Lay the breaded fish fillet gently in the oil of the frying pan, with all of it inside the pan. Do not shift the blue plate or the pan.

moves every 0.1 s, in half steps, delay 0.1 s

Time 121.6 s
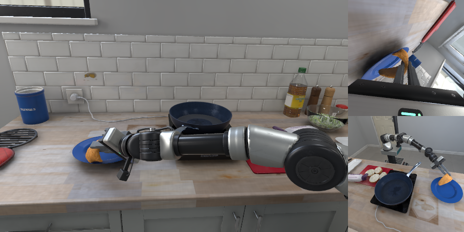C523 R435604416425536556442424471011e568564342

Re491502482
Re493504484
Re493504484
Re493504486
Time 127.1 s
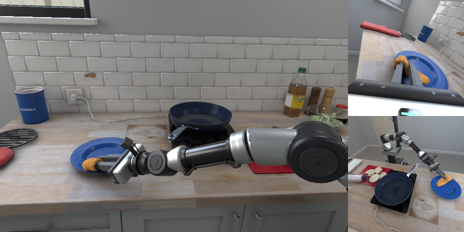C523 R436616411418533547545484588025e569561344

R495498518463528525503
R495498520467528525500
R495498518471526523500
R496502512471522523500
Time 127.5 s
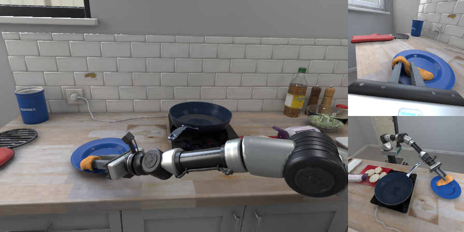C523 R435616413421533552558508581028e567564340

R500506508469520523500
R502514504469516523500
R504518502471514523500
R504524502475510519500
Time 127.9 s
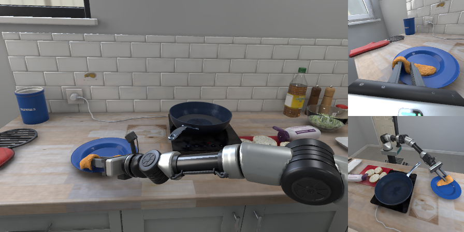C523 R435617414423531555563532570028e566568339

R504530502482508513500
R504530500488506508500e503510514
R502530500
hold
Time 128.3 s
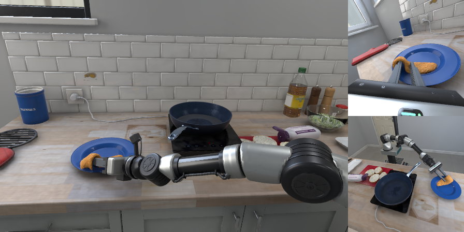C523 R435617415423529556563541566028e566569341

R502530498494500498500
hold
hold
hold
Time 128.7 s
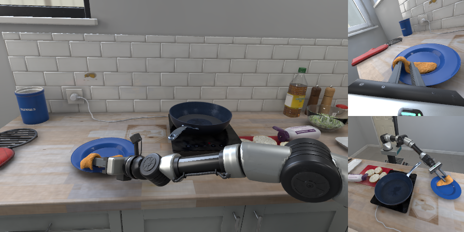C523 R435617415422530556563541566028e567569341

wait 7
R512528492494504498500
R520528487494506498500
R527528483494508498500e510464500
R529530479e508464502
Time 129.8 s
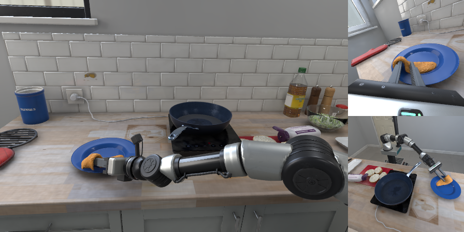C523 R437617414424529558564542564027e567566341

R529530479494506496500e510466504
R531530479494508496500e510468502
R531530479494508496500e508472502
R531530475494508498500e508474502
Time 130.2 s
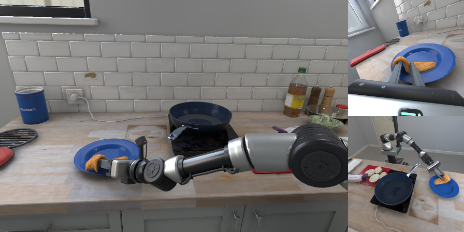C523 R441617413426529560567542562027e569561342

R529530475494506498500
R529532475494506498500
R529532475494506496500
R525532477494506496500
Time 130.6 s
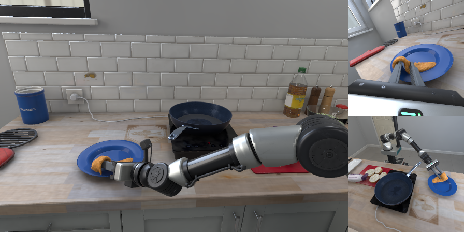C523 R446617410428528563569542559027e570555342

R519532481
hold
hold
hold
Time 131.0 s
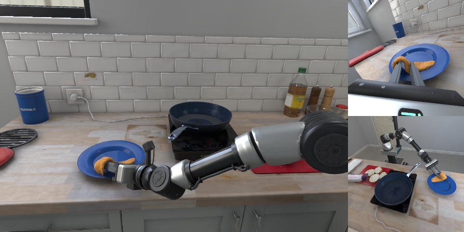C523 R448617409429528565570542558027e571553341

R503534486498498492500
R499534482503496486507
R497534480505496484500
R497534480505496486507
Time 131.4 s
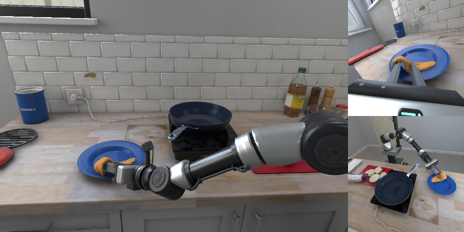C523 R448617408430529565571537560031e571553340

R495532480502496488500
R495534482500496488508
R495534480500496490500
R495534480498496492508
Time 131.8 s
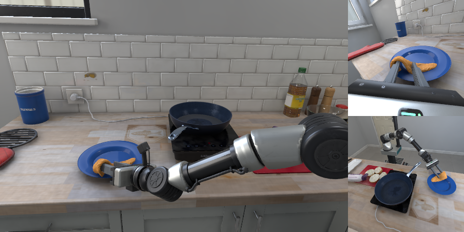C523 R447617407430529566572529563041e570553338

R493532478498496492500
R493532480498496492509
R493532478
R493534478496498494509
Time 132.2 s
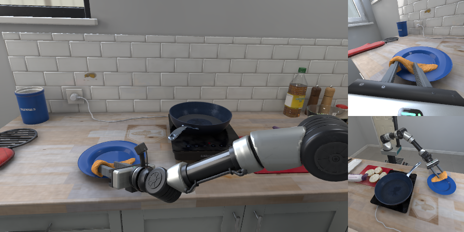C523 R446617406430529566572525565050e569554337

R491532478496498494500
R491532476496496494509
hold
hold
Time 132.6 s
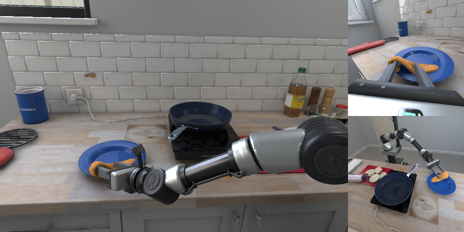C523 R446617406431529566572523566059e569555336

hold
R497532484
hold
hold
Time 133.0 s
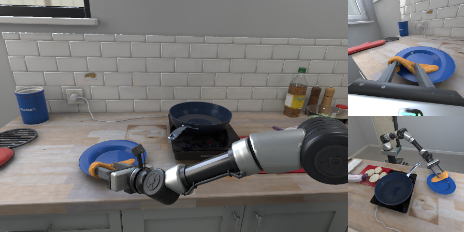C523 R445617405430529566572522566060e569555336

hold
hold
hold
hold
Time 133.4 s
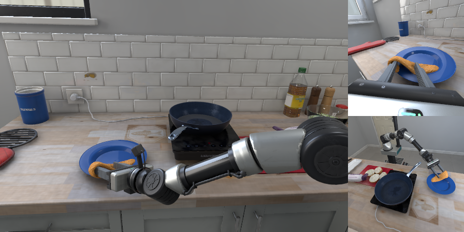C523 R445617405430529566572523566060e569555336

hold
hold
hold
hold
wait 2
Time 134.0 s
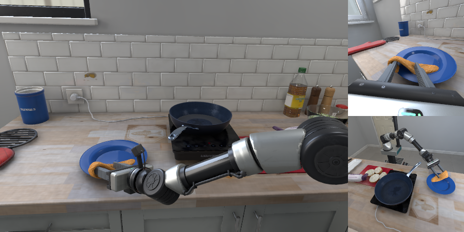C523 R445617405430529566571523566060e569554336

hold
hold
hold
hold
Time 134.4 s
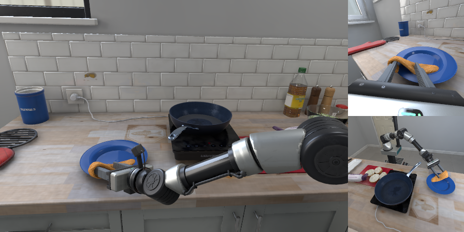C523 R445617405430529565571523566060e569554336

hold
hold
hold
hold
